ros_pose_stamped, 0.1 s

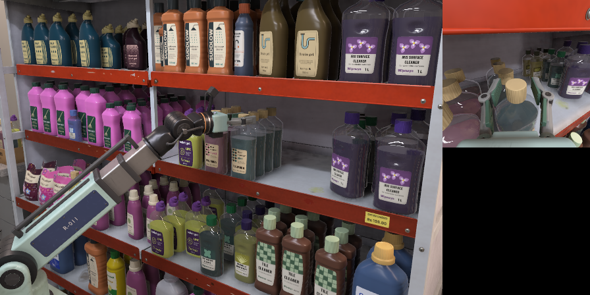R 641 -352 1298, 91 -42 0, -42 -91 0, 57. Base. Camera -413 -1030 1530, 78 57 -25, 59 -81 0
pose: {position: {x: 0.6412, y: -0.3515, z: 1.2982}, orientation: {x: 0.690, y: -0.152, z: 0.691, w: 0.153}}
gripper: {position: 0.0565}
base: {forward: 0.0000, left: 0.0000, turn_left: 0.000}

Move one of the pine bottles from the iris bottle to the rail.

pose: {position: {x: 0.6281, y: -0.3466, z: 1.2977}, orientation: {x: 0.690, y: -0.152, z: 0.691, w: 0.152}}
base: {forward: 0.0000, left: 0.0001, turn_left: 0.000}
